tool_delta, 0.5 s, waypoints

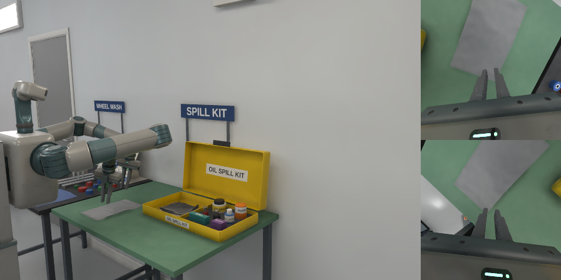R -554 593 1740, -20 97 15, 97 22 -14, 19. L -515 592 1982, -21 98 -5, -96 -20 17, 18. Base. Camera 697, 0 16 99, 100 1 0

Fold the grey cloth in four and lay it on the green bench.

R526510499497499464507 L502546508514516466509 B500500500
